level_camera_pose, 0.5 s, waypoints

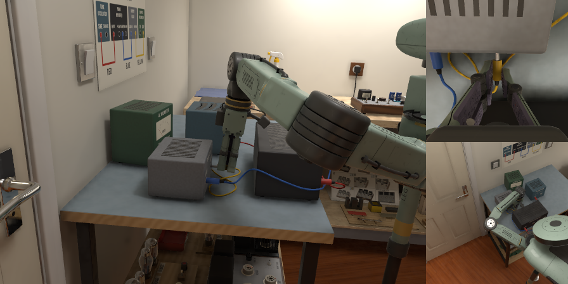R 50 335 853, -11 99 1, 9 0 100, 13. Base. Camera 386, 1 31 95, 100 -4 0
R512584463489599501509500600013 B500500500

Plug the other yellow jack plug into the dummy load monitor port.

R506584464486599501506500600000
